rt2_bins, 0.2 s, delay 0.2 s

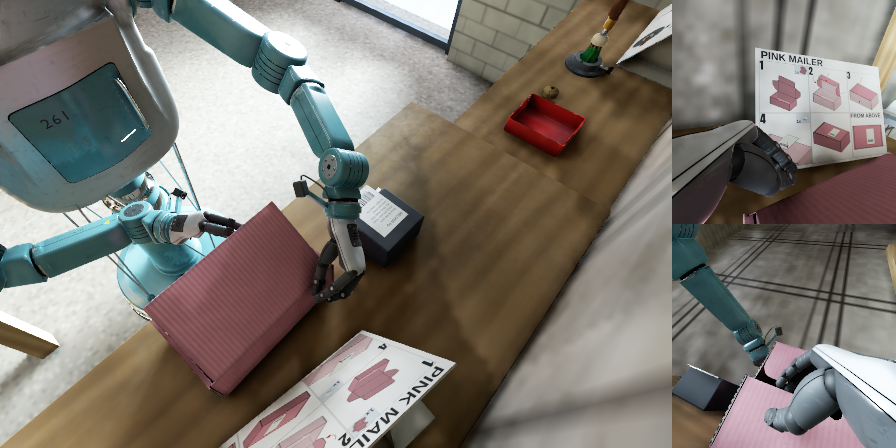R 482 64 863, 73 54 -43, 51 -1 86, 32, tips 15 24 124, 21 70 126, 4 72 125. L 684 72 882, -7 -74 -67, -100 10 0, 0, tips 14 -42 124, 22 -52 126, 4 -50 125. Base. Camera 880 -97 1516, -36 39 -85, 75 67 -1

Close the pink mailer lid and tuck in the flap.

0 128 128 128 128 128 128 174 128 128 128 128 128 128 128 128 128 103 123 148 132 127 136 255 128 128 128 128 129 128 128 128 128 128 128 128
